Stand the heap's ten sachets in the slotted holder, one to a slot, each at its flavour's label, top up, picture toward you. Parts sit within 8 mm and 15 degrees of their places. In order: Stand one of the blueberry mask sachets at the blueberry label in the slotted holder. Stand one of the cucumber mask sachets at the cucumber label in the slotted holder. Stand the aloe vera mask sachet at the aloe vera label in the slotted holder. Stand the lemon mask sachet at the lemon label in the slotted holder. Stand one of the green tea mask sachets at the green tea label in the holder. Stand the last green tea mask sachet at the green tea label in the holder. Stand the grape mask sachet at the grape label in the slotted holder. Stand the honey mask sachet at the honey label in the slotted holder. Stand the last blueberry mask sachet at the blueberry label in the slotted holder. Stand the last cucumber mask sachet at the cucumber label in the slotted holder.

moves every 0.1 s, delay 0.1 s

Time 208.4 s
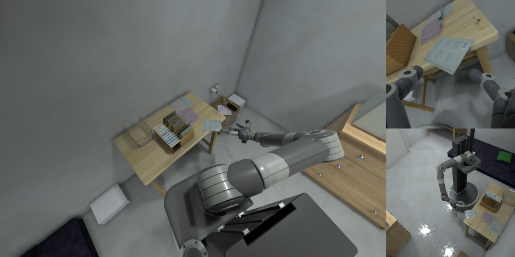C555 R566724402427538557566557548079t500440676i530625657m500542678r470621660e613616308 E472555

R502505500494509515500t500510500m500488500e500516501
R502506500494509516500t500511500m500489500e497513508
R502506501494508515500t500512500m500495500
R500507500494508515500t500512500m500496500
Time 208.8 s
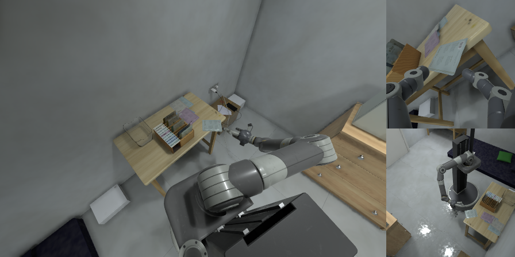C555 R567726402427526563556576533054t500451676i530625657m500529678r470621660e612623310 E472555

R500507499494509516500t500512500
R499508499494509516500t500512500m500498500e497515504
R499508500494509515500t500512500e496512507
R498509501494509515500t500501499i500499501m500496499r500503497e498515499
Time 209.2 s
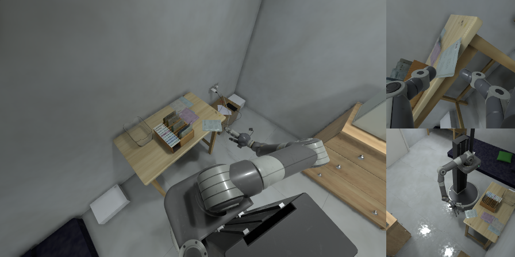C555 R567729402430516570540590519038t500465676i530625657m500526678r470621660e611630311 E472555

R497509499494509515500t500500499i500497502r500501499
R498508499494509515500t500501500i500500499m500499500r500504496e498514499
R496507502494508514500t500504500i500499500m500499500r500503497e495510509
R494506505495507512500i500497502r500502498e495509508
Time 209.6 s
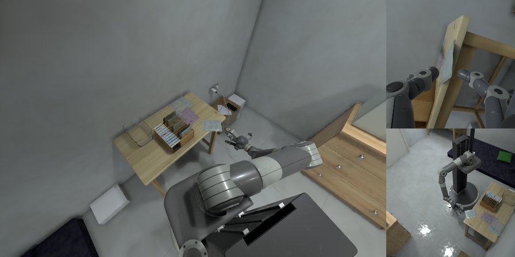C555 R566733402438508578519598505033t500467676i530622658m500524678r470620661e610636312 E472555

R491504509496506509500i500497503r500501499
R488502513498504506500t500500501i500502499m500501500r500506495
R485501516498503504500t500502500m500502500
R484501518498502504500r500505496
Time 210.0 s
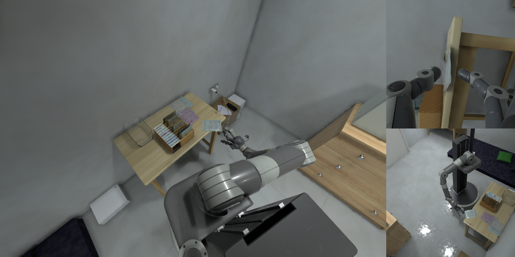C555 R562734407443504582507600499030t500470676i530623659m500523678r470620661e608640315 E472555

R484499519499502503500i500501499r500503497
R485499517499502502500
R491500510t500501500
hold
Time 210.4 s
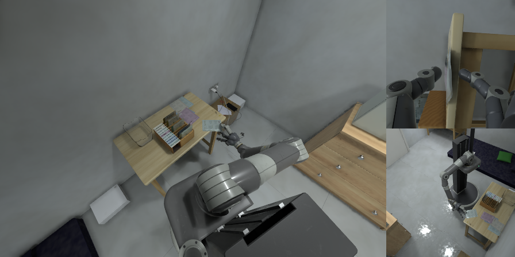C555 R555734415445503583502600497030t500472676i530624657m500525678r470624658e606642319 E472555

hold
Rt500504500m500497500
Rt500505500m500496500
R500500500500500501500
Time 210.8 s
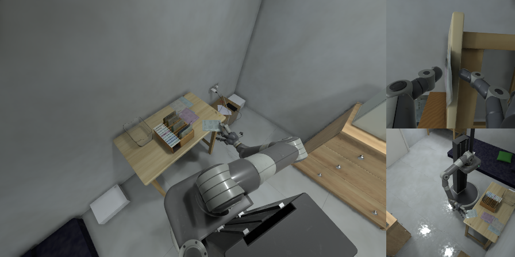C555 R555734415445504583502600497026t500474676i530624657m500523678r470624657e606642319 E472555

Rt500505500m500496500
Rt500504500m500496500
Rt500504500m500496500
Rt500504500m500496500
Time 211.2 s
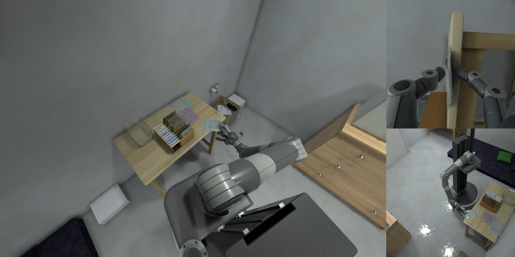C555 R555734415445503583502600497016t500479676i530624657m500519678r470624657e606642319 E472555

Rt500504500m500496500
Rt500504500m500496500
Rt500504500m500496500
Rt500504500m500496500
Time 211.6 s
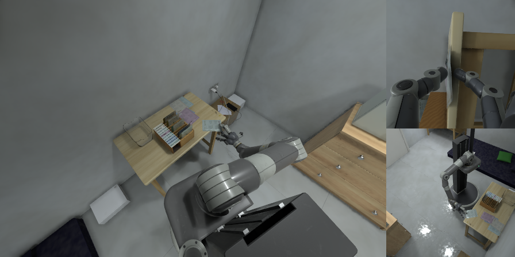C555 R555734415445503583502600497008t500483676i530624657m500514678r470624657e606642319 E472555

Rt500504500m500496500
Rt500504500m500496500
Rt500504500m500496500
Rt500504500m500496500
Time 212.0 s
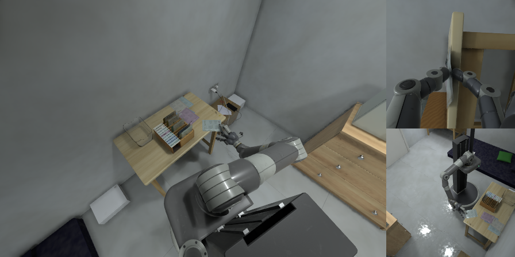C555 R555734415445503583502600497001t500487676i530624657m500511678r470624657e606642319 E472555

Rt500505500m500495500
Rt500505500m500494500
Rt500501500m500496499
Rt500504498i500498502m500492497r500498502
Rt500505498i500495504r500495504
Ri500494505m500492497r500494505
Ri500495504r500494505
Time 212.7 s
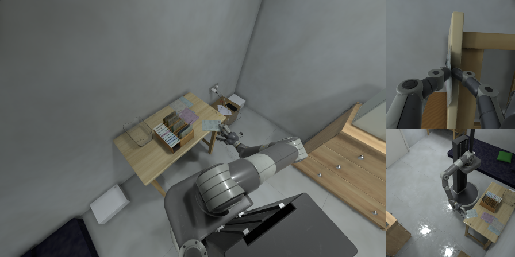C555 R555734415445503583502600497000t500488677i530621660m500511680r470621660e606642319 E472555

Ri500496503r500496503
hold
Ri500497502r500498501
R500499500499500499500r500499501
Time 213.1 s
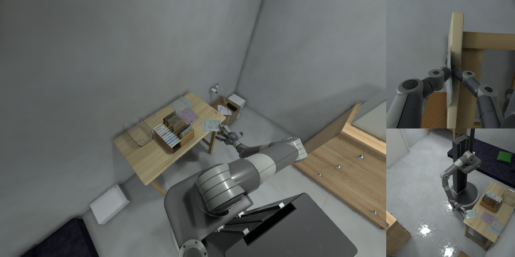C555 R555734415445503583502600497000t500488677i530617663m500511680r470616664e606642319 E472555

R500493500498500498500i500499501
R500486500497500496500m500492497
R499479501494499494500i500501500r500501500
R498473501492497493500
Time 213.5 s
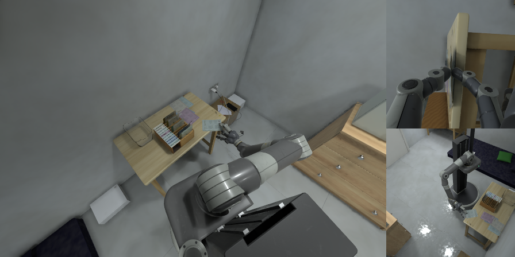C555 R555729415445511583507599492000t500489677i530616664m500512680r470616664e607631320 E472555

R496467502490496492500t500504499i500501499r500501499
R495463503488496491500i500502498m500492497r500502498e495433505
R492462503487495491500e487431507
R491463503488495491500i500501499r500501499e475429515
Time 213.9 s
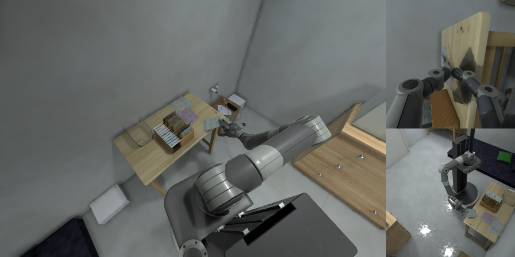C555 R553714416443532576521595476000t500488677i530618662m500512680r470618662e604602324 E472555

R488463506488495490500e465429518
R485462507488495488500e459431514
R482461508488495487500
R480460508489497486500
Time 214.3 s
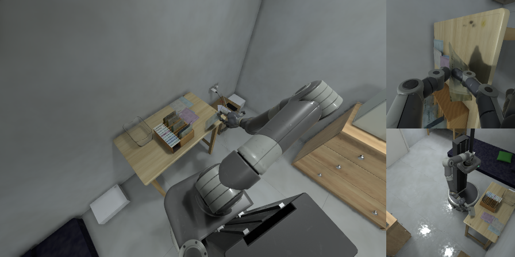C555 R547698418446555564539584461000t500489677i530618662m500511680r470618662e586572330 E472555

R478460509490499485500
R477461509492500484500
R476463509493501483500
R476465509494502482500
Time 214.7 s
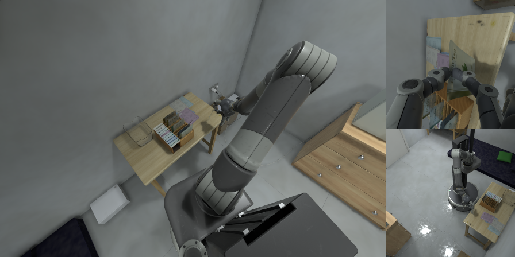C555 R537681421462573556557567452000t500489677i530618662m500511680r470618662e561548328 E472555

R478469508496502484500
R482476507498502487500
R486483506499502489500
R487485505499502490500
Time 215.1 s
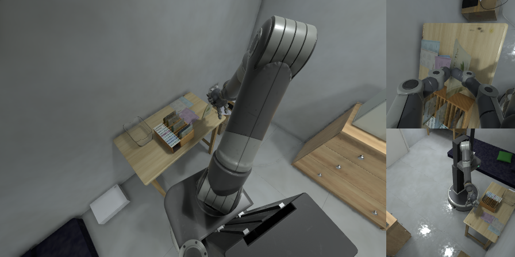C555 R530671424480582554567552447000t500489677i530618662m500511680r470618662e541538324 E472555

R488487504499502491500
R489490503500502493500
R491493503500502494500
R493494502500502494500
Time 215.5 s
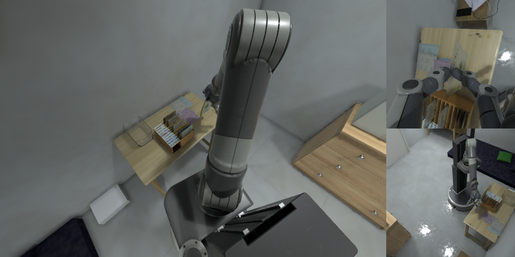C555 R526666425491584554571544445000t500489677i530618662m500511680r470618662e527535322 E472555

R491493503500501494500
R491492502500501494500
R491493503501502494500
R491494503501502494500
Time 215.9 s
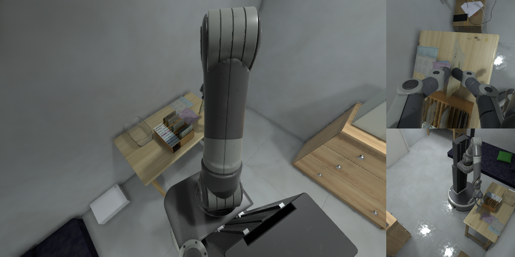C555 R522663426499583555573538444000t500489677i530618662m500511680r470618662e514534320 E472555

R491495502500502494500e467502497
R490494503501502494500e466503496
R491494503501502494500e465505495
R491494502501502493500e464507494
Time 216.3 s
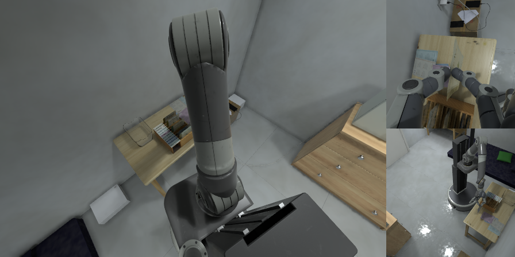C555 R518660428507583556575532442000t500489677i530618662m500511680r470618662e500535318 E472555

R490494503501502493500
R487494504501502492500
R486494504501503492500e452517491
R485494504502503491500e454519490
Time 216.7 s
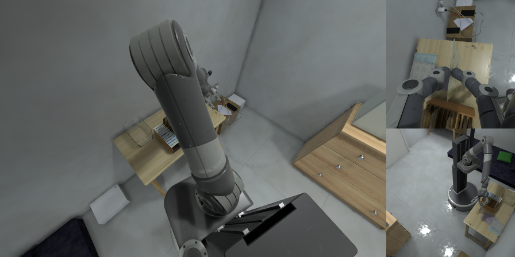C555 R513657429518580557576525440000t500489677i530618662m500511680r470618662e483540314 E472555

R485493505502503490500
R479492507503504488500e440534486
R473491508504504486500e435544483
R473492507504504486500e439551482
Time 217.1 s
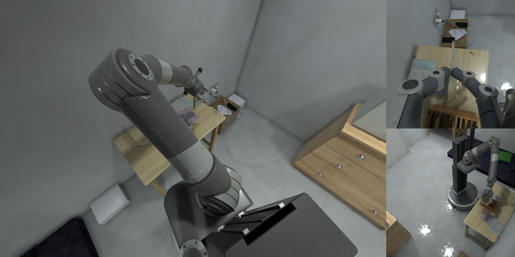C555 R505653432534573559577514437000t500489677i530618662m500511680r470618662e459554308 E472555

R477494507504505487500e449552484
R483495506503504490500e463544489
R487497504502503492500e475533492
R493499502e486519496
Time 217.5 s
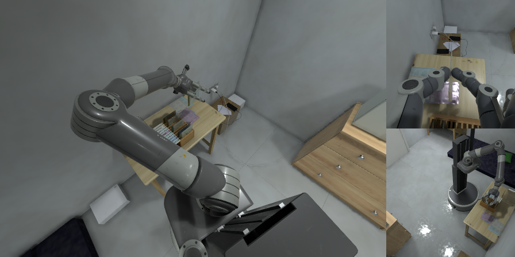C555 R497650434548564559574506433000t500489677i530618662m500511680r470618662e442571303 E472555

Re494508498
hold
R501500500
hold
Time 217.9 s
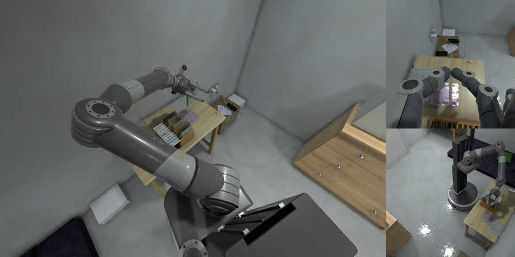C555 R496650434549564559574505433000t500489677i530618662m500511680r470618662e441574302 E472555

hold
hold
hold
hold
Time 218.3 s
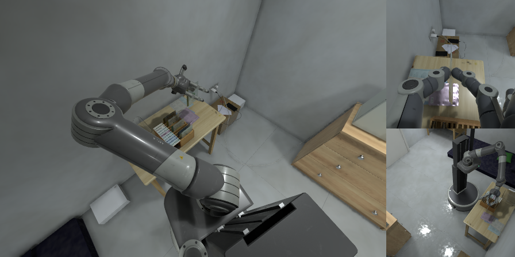C555 R496650434549564559574505433000t500489677i530618662m500511680r470618662e441574302 E472555

hold
hold
hold
R496500496
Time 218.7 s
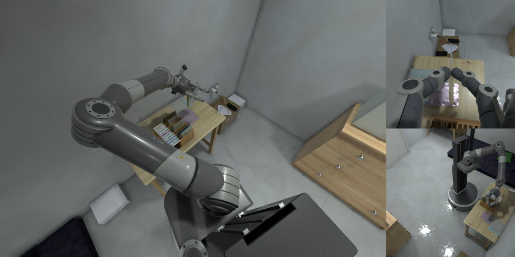C555 R496650434549564559574505433000t500489677i530618662m500511680r470618662e441573302 E472555

R492500492498501501500
R488499488498501502500
R484499485498501503500
R481499481497501503500
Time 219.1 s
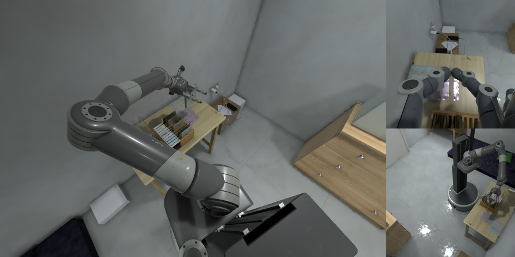C555 R491650429548567557573506432000t500489677i530618662m500511680r470618662e440572298 E472555

R478499478497502502500e498495481
R475500476498502502500
R473500475498501502500
R473500474497501502500
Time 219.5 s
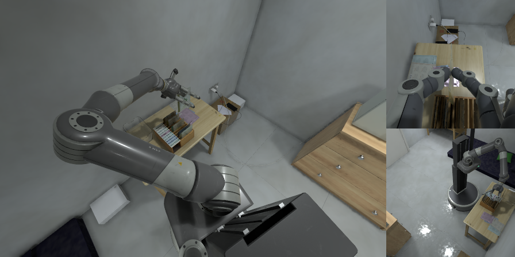C555 R480650419546570554572506431000t500489677i530618662m500511680r470618662e439571288 E472555

R474501475497501502500
R478504478497501502500
R481507482497502502500
R485510487
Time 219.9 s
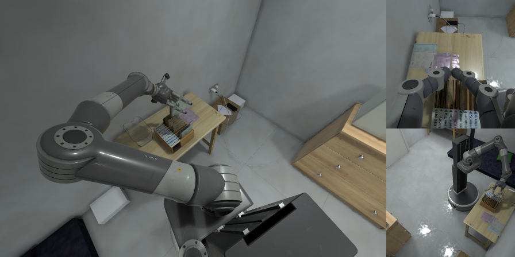C555 R470652409545574551570505429000t500489677i530618662m500511680r470618662e438571280 E472555

R489514490498501501500
R493517494
R496519498
R498520500
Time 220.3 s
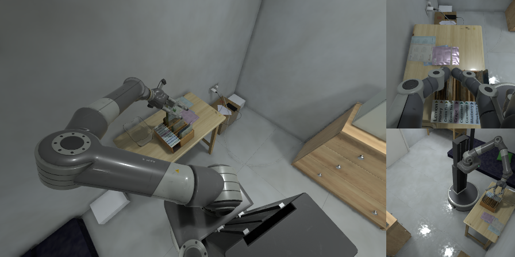C555 R466659406545575549570505428000t500489677i530618662m500511680r470618662e436575278 E472555

R499519500
R500515500
R500513501
R499511501
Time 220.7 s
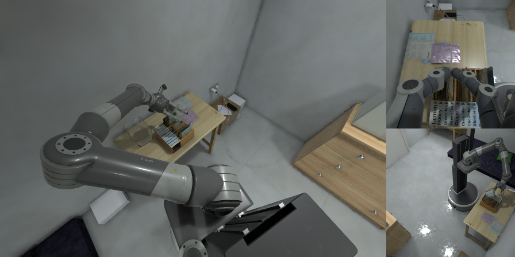C555 R466666406545575549570505428000t500489677i530618662m500511680r470618662e434579280 E472555

R499508500
R500508500
R500508500e500500503
R500509500
